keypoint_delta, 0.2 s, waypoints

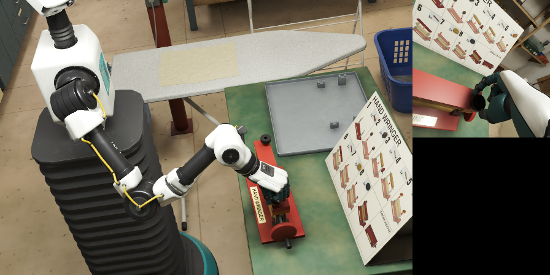R 37 1113 973, 0 100 0, 99 0 -14, 7, tips 0 33 124, 31 64 126, 6 45 75, -10 41 66, -21 40 60. Base. Camera 1291, -9 66 74, 99 14 0

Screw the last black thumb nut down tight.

R500500500506500499492500501t506505500i495493498m500500499r500500499l500500500 B500500500
